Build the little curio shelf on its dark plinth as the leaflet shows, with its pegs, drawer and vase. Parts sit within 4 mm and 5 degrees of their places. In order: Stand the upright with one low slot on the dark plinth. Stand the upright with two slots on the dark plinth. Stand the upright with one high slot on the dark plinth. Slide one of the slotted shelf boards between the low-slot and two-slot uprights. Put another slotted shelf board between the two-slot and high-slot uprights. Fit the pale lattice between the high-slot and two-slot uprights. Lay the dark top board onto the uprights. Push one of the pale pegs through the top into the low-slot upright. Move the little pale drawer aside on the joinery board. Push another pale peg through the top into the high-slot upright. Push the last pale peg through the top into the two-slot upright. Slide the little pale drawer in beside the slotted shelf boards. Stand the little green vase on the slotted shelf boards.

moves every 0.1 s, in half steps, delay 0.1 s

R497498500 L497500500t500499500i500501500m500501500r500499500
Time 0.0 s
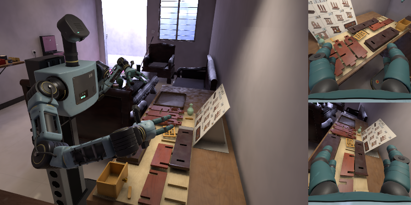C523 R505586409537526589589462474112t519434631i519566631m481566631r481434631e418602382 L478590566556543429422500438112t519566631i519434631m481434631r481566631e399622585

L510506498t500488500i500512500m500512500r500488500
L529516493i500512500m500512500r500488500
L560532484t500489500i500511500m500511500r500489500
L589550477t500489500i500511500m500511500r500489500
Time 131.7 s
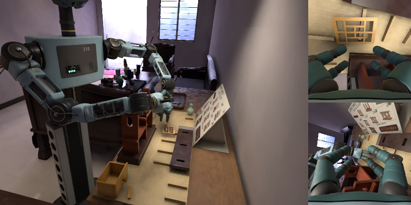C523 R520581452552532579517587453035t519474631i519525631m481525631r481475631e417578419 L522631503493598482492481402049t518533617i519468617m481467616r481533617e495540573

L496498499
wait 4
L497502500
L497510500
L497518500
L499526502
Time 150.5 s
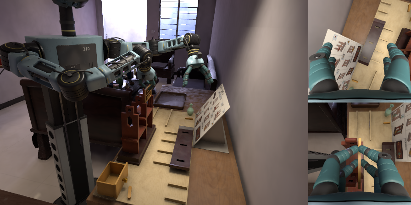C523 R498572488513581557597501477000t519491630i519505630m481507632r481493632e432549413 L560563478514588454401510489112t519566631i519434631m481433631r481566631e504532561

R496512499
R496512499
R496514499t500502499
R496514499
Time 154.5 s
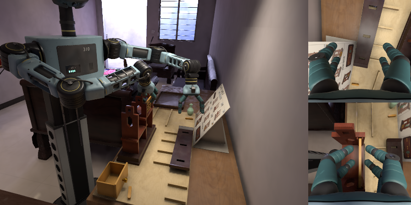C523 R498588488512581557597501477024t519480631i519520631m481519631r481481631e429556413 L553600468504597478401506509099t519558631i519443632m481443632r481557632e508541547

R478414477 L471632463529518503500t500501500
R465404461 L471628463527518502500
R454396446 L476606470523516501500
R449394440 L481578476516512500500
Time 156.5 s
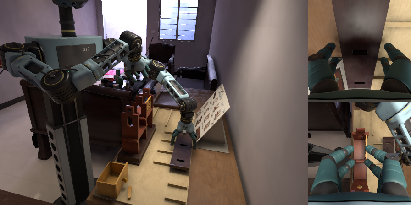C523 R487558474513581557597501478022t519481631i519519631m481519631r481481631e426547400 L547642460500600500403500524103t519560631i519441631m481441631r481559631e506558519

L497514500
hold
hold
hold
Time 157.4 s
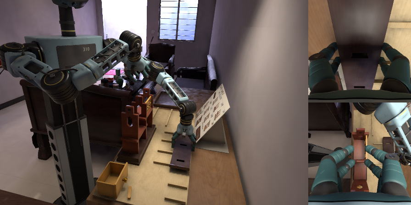C523 R487558474513581557597501478022t519481631i519519631m481519631r481481631e426547400 L547645460500600500403500524086t519552632i519449633m481449632r481551633e505559518

Lt500491501i500513501m500515501r500486501
Lt500477500i500535498m500536497r500464498
Lt500466497i500551491m500551490r500448491
Lm500550490
hold
Lr500452491
Lt500470498i500548492m500548491r500453492
Lt500471498i500547492r500454493
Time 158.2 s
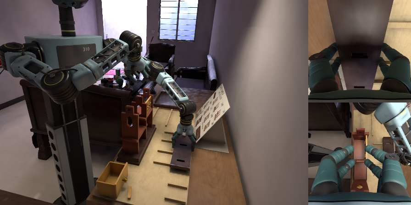C523 R487558474513581557597501478022t519481631i519519631m481519631r481481631e426547400 L547645460500600500403500524083t519549632i519450632m481450632r481550632e505559518

Li500546492m500547492r500455493
hold
hold
Lt500472498i500545493m500546492r500456493
L494496501m500545492
hold
hold
Lm500545493r500457494
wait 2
R505498478 L497488500
R517498454 L497480500
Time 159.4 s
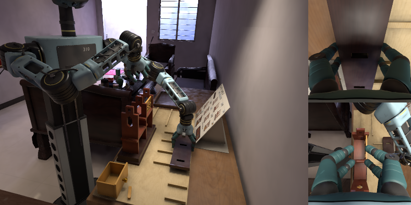C523 R487558474513581557597501478022t519481631i519519631m481519631r481481631e426547400 L546645461500600500403500524083t519550632i519450632m481450632r481550632e505559518

R532498417 L496464499
R541498391e488484477 L490452500
R549500372e489478478 L475432502
R550498370e496472486 L456418506
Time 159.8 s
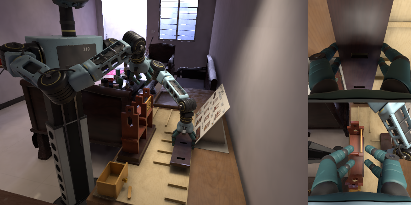C523 R493558463512581557597501478022t519481631i519519631m481519631r481481631e425546398 L546641460500600500403500524083t519550632i519450632m481450632r481550632e506557520

R542498389e504472495 L437402510
R529498418 L422394513
R515498453 L413390514502500501500
L413392511
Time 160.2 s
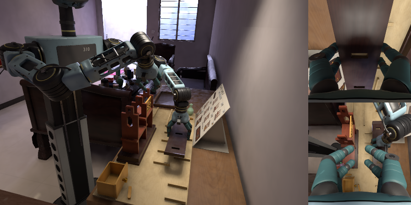C523 R501558443512581558598501478022t519481631i519519631m481519631r481481631e424541396 L538626462501600500403501524083t519550632i519450632m481450632r481550632e509551531

R498498493 L427408510
L445430507e504472517
L465460505
hold
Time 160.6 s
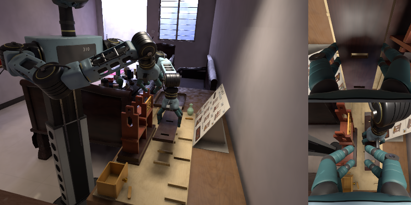C523 R502557440512581557597501478022t519481631i519519631m481519631r481481631e424541396 L525610464501600500403501524083t519550632i519450632m481450632r481550632e510546538

hold
hold
hold
hold
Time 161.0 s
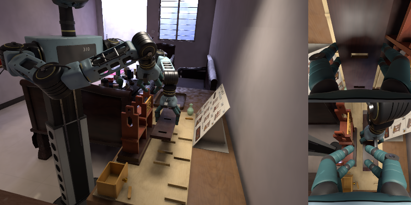C523 R502558440513581557597501478022t519481631i519519631m481519631r481481631e424540396 L523608464500600500403500524083t519550632i519450632m481450632r481550632e510544539

hold
hold
R494498501
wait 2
L497494500
R494490501e502488501 L497486500e501490496
R494474501e502472501 L497470500e501474496
R494454501e503456503 L496452499e501458496
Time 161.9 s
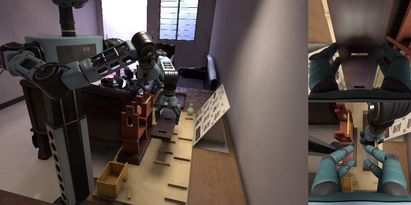C523 R502557440513581557597501478022t519481631i519519631m481519631r481481631e424540396 L523608464500600501403500524083t519550632i519450632m481450632r481550632e510544539

R494440501e505446504 L496436499e501448496
R494438501e505444504 L496436499e501448496
R496444499e505446504 L497442500e501450496
R496452499e503452503 L497450500e501454496
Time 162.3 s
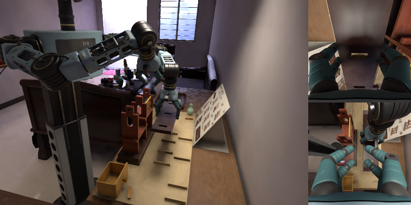C523 R502548440513581557597501478022t519481631i519519631m481519631r481481631e424532396 L523599464500600500403500524083t519550632i519450632m481450632r481550632e510536539

R496458499e503456503 L497456500e501458496
R496462499e500460503 L496460499e501462496
R494472501e499466502 L494470501e499466494
R494484501
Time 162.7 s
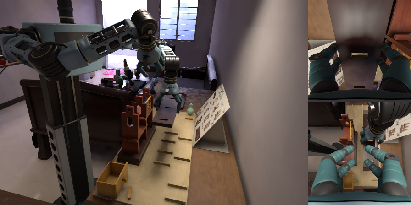C523 R502541440512581557597501478022t519481631i519519631m481519631r481481631e424524396 L524592464500600501403500524083t519550632i519450632m481450632r481550632e510529539

hold
hold
hold
L492482516
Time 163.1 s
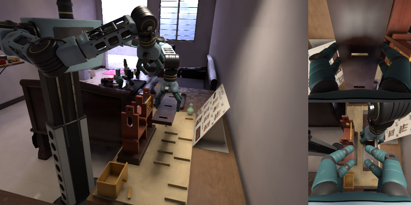C523 R502539440513581557597501478022t519481631i519519631m481519631r481481631e424522395 L523590464500600500403500524083t519550632i519450632m481450632r481550632e510526539

L484466539
L472444568
L462428590
L442420595
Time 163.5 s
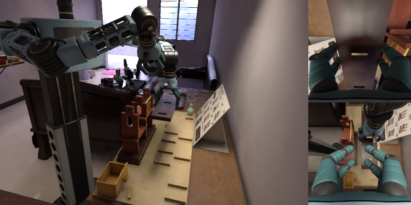C523 R502539440512581557597501478022t519481631i519519631m481519631r481481631e424522395 L522586469500600500403500524083t519550632i519450632m481450632r481550632e509524545

L424422580
L402434549502502501500
L388448514
L384474471
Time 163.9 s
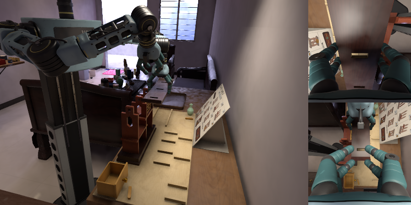C523 R502539441512581557597501478022t519481631i519519631m481519631r481481631e424522395 L511573483501600499403501524083t519550632i519450632m481450632r481550632e504518559

L387496438
L405514430502502501500e532518407
L424524438
L454524462
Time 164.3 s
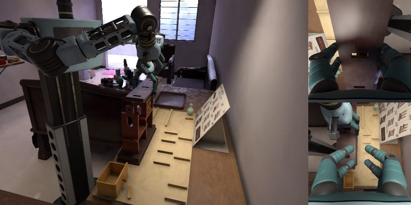C523 R502539440513581557597501478022t519481631i519519631m481519631r481481631e424522395 L492572476501600500403501525083t519550632i519450632m481450632r481550632e508520550

L476520482
L490512497
hold
L496500499
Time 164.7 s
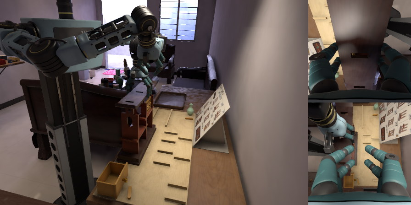C523 R502539440513581557597501478022t519481631i519519631m481519631r481481631e424522395 L487576471501600501403500525083t519550632i519450632m481450632r481550632e510522543

hold
hold
hold
hold
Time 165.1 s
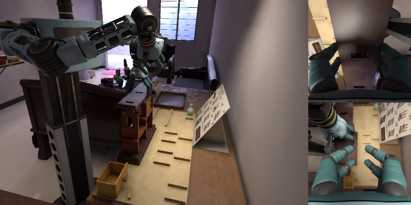C523 R502539440513581557597501478022t519481631i519519631m481519631r481481631e424522396 L487576471500600500403500526083t519550632i519450632m481450632r481550632e510523543

L496496502
L496498502
L496502502
L496506502498498499500
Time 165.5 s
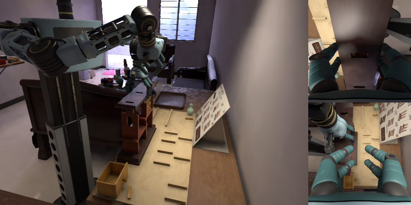C523 R502539440513581557597501478022t519481631i519519631m481519631r481481631e424522396 L487576471500600500403500526083t519550632i519450632m481450632r481550632e509523543

L496508502
L496510502
L496510502501500498500
L496510502
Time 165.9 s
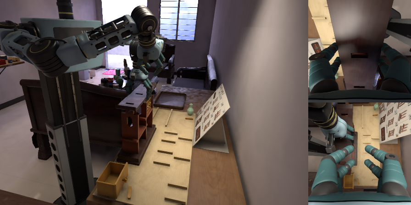C523 R502539440513581557597501478022t519481631i519519631m481519631r481481631e424522396 L487578471501600500403501525083t519550632i519450632m481450632r481550632e509523544

L497510500
L497510500
L496512499
L496512499
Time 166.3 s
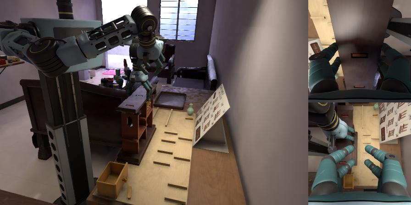C523 R502539440513581557597501478022t519481631i519519631m481519631r481481631e424522396 L487581471501600500403501525083t519550632i519450632m481450632r481550632e509524544

L496512499
L497510500
L497510500
L497510500
